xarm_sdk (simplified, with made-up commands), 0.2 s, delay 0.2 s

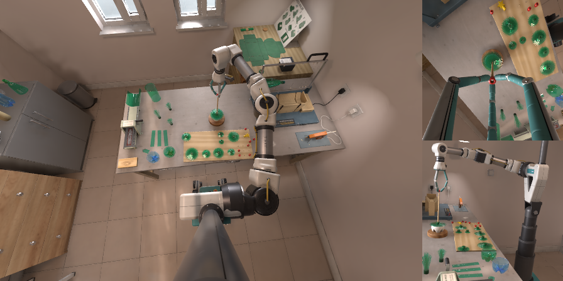R 713 -100 345, 0 0 -100, -53 85 0, 13, tips 0 -13 198, 11 6 199, -12 6 199. Base. Camera 45 -10 1155, 37 -2 -93, -7 -100 0
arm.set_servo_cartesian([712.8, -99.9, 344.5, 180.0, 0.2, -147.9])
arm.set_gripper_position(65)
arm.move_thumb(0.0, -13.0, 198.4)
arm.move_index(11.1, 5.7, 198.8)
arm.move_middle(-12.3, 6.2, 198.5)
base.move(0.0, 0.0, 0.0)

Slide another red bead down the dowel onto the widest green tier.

arm.set_servo_cartesian([711.6, -101.6, 333.3, 180.0, 0.1, -147.9])
arm.set_gripper_position(1)
arm.move_thumb(0.0, -3.9, 195.7)
arm.move_index(0.0, -2.8, 193.9)
arm.move_middle(-1.1, -1.3, 194.2)
base.move(0.0, 0.1, 0.0)
